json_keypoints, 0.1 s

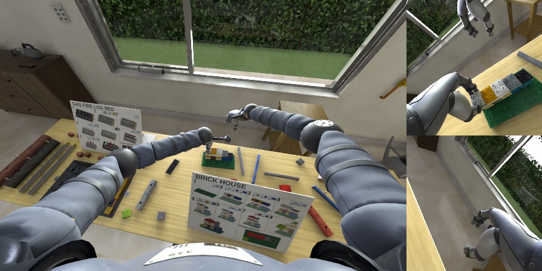R 719 -173 119, 0 1 -100, 94 34 0, 54, tips 15 12 124, 24 81 125, 7 81 125, -10 40 66, -21 39 60. L 570 -27 89, -14 2 -99, -98 12 14, 25, tips 16 -27 124, 23 -67 126, 6 -67 125, -10 -43 56, -22 -42 51. Base. Head 0 52. Camera 126 0 765, 62 0 -78, 0 -100 0
{"right": {"points": [718.7, -173.9, 238.9, 684.2, -185.6, 118.7, 753.8, -160.7, 119.1], "thumb": [14.7, 12.2, 124.1], "index": [23.9, 80.9, 125.2], "middle": [6.7, 81.4, 125.2], "ring": [-9.8, 40.4, 65.7], "little": [-20.9, 39.4, 59.8]}, "left": {"points": [586.2, -29.3, 208.3, 547.7, -24.6, 92.5, 591.9, -29.8, 86.3], "thumb": [15.5, -26.7, 123.8], "index": [23.5, -66.6, 125.6], "middle": [6.4, -66.9, 124.8], "ring": [-10.1, -43.4, 55.5], "little": [-21.9, -42.1, 50.7]}, "base": [0.0, 0.0, 0.000], "head": [0.001, 0.900]}

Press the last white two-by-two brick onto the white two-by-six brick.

{"right": {"points": [718.7, -173.9, 239.0, 684.2, -185.6, 118.8, 753.9, -160.6, 119.2], "thumb": [14.7, 12.4, 124.1], "index": [23.9, 81.1, 125.2], "ring": [-9.9, 40.4, 65.8], "little": [-21.4, 39.4, 59.0]}, "left": {"points": [576.8, -29.5, 207.0, 550.7, -26.1, 89.0, 580.4, -29.6, 86.2], "thumb": [19.8, -65.9, 105.8], "index": [20.3, -43.2, 117.3], "middle": [5.2, -47.4, 115.8], "ring": [-10.0, -43.0, 55.5], "little": [-21.2, -41.3, 51.3]}}
